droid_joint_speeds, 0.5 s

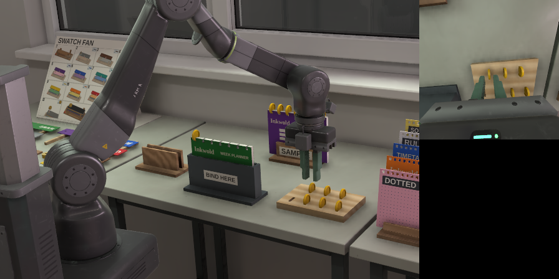R joints 44 43 77 0 59 -33, 408 -422 59, 0 0 -100, -19 -98 0, 18. Torso joints 340. Camera -1072 -891 704, 85 42 -33, 42 -91 -7

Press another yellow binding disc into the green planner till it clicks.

[0.00, 0.06, 0.02, 0.00, -0.08, 0.00, 1.00, 0.000]
